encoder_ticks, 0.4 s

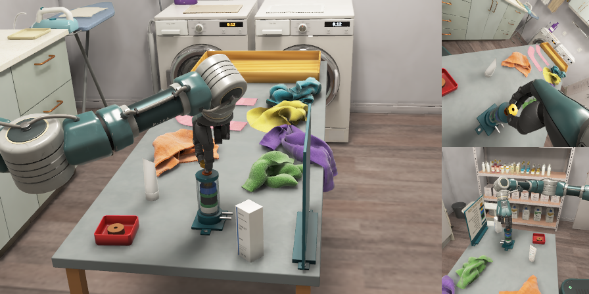R joints 86 32 -73 62 114 -89 -70, 611 -100 141, 0 0 -100, -21 98 -1, 17, tips 15 31 124, 24 63 126, 6 61 125, -10 43 56, -22 42 51. Torso joints 499. Base. Camera 654 -1122 629, -1 91 -41, 100 -1 -5
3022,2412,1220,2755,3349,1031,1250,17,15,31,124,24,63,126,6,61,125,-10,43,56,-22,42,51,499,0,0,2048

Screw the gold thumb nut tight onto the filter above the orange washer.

3018,2415,1220,2760,3347,1038,1256,2,17,47,119,23,54,123,6,54,122,-10,43,56,-21,42,51,499,0,0,2048
